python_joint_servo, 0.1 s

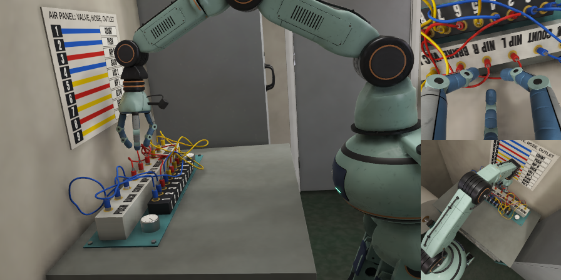R joints 2 48 66 7 59 -56, 655 5 998, 7 10 -99, 63 77 12, 36, tips 0 -29 147, 22 12 147, -21 12 147. Torso joints 322. Base. Camera 253 1000 1271, 18 -95 -26, -98 -16 -11
arm.servo_j([0.032, 0.835, 1.144, 0.123, 1.032, -0.977])
arm.gripper.move(0.036)
arm.move_thumb(0.000, -0.029, 0.147)
arm.move_index(0.022, 0.012, 0.147)
arm.move_middle(-0.021, 0.012, 0.147)
torso.move(0.322)
base.move(0.000, 0.000, 0.000)

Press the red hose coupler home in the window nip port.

arm.servo_j([0.031, 0.858, 1.175, 0.128, 0.969, -0.985])
arm.gripper.move(0.027)
arm.move_thumb(0.000, -0.023, 0.147)
arm.move_index(0.018, 0.010, 0.147)
arm.move_middle(-0.017, 0.010, 0.147)
